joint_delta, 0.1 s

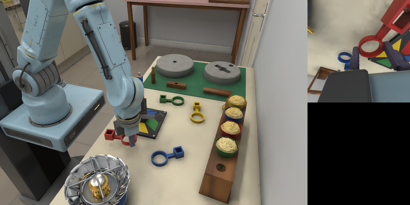R joints 1 29 -13 126 6 30 102, 454 -78 51, 0 0 -100, -71 71 0, 52. Torso joints 469. Base. Camera 687 -497 568, -27 75 -61, 95 32 -3

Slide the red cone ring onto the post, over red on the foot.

R512462516490441549415495
